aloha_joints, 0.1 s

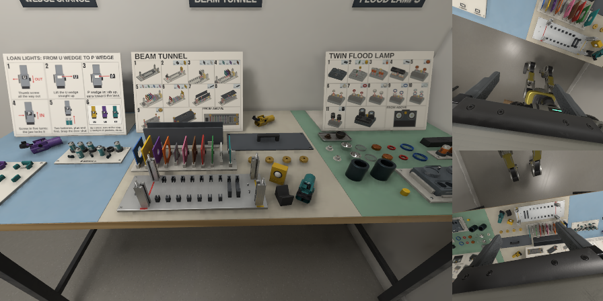R joints 149 1 -118 47 -31 115 -136, 401 -41 442, 0 0 -100, 0 100 0, 110. L joints -14 147 53 79 145 -115 37, 334 226 436, 0 0 -100, 0 -100 0, 110. Torso joints 369. Base. Camera 126 -9 397, 80 -9 -59, -11 -99 0
[-0.248, 2.563, 0.917, 1.384, 2.536, -2.002, 0.653, 1.00, 2.598, 0.020, -2.053, 0.813, -0.540, 2.007, -2.371, 1.00, 0.369, 0.000, 0.000, 0.000]

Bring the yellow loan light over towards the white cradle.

[-0.247, 2.564, 0.918, 1.384, 2.537, -2.002, 0.654, 1.00, 2.599, 0.022, -2.053, 0.816, -0.540, 2.007, -2.372, 1.00, 0.369, 0.012, 0.000, -0.096]
